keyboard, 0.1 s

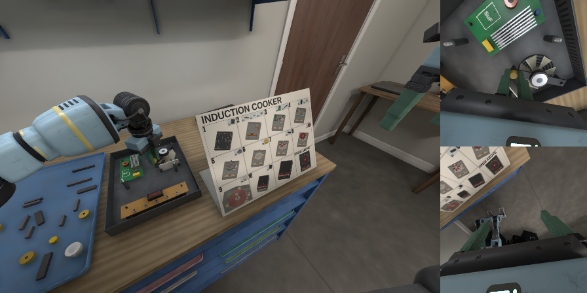R 380 147 249, 0 100 0, 99 0 13, 110. L -246 391 383, 0 100 -1, 30 1 95, 15. Base. Camera 1302, 0 65 76, 100 0 0

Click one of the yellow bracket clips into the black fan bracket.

L> f3 x15
